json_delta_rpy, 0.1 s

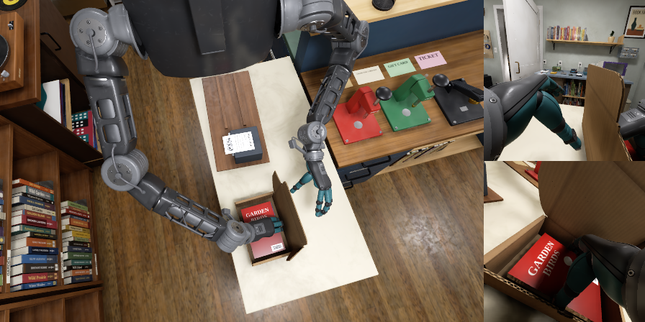R 481 63 30, -1 3 -100, -10 99 3, 96, tips 15 -13 122, 21 112 120, 4 112 121, -13 111 119. L 440 213 171, 56 -47 -68, -82 -46 -35, 96, tips 15 12 123, 21 -106 124, 4 -106 125, -13 -107 122. Camera 583 -8 1065, -34 4 -94, 18 98 -2

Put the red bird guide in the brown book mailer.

{"right": {"grip": 0.99}, "left": {"position": {"x": -16.5, "y": -5.6, "z": -0.6}, "rotation": {"roll": 0.3, "pitch": -1.3, "yaw": 1.5}}}
